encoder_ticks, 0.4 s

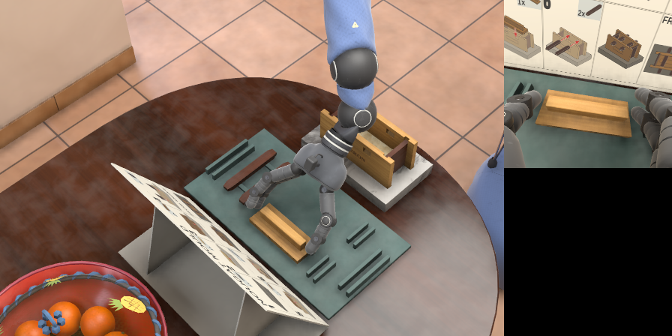R joints 96 14 -125 95 -26 -40 -136, 945 108 56, 73 26 -64, 39 -92 8, 132, tips 0 -78 177, 15 76 179, -15 76 179. Torso joints 662. Camera 1317 983 1469, -21 -58 -79, -92 39 -5
3137,2211,631,3124,1747,1598,497,132,0,-78,177,15,76,179,-15,76,179,662

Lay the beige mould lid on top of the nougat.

3136,2212,630,3124,1750,1599,495,116,0,-67,177,15,67,178,-15,67,178,662
